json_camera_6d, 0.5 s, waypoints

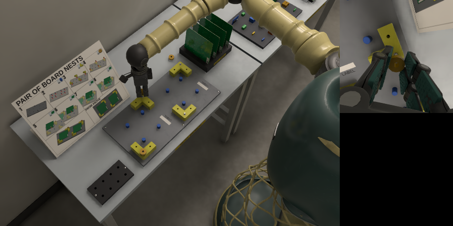R -121 -98 1491, 0 50 86, -15 -85 50, 24. Base. Camera 1317, 0 -50 -86
{"arm": {"position": [-0.121, -0.098, 1.491], "rotation": [-0.989, 0.128, -0.074, -0.148, -0.854, 0.499], "gripper": 0.024}, "base": [0.000, 0.000, 0.000]}

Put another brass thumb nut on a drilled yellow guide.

{"arm": {"position": [-0.122, -0.094, 1.492], "rotation": [-0.989, 0.124, -0.081, -0.148, -0.854, 0.499], "gripper": 0.018}, "base": [0.000, 0.000, 0.000]}
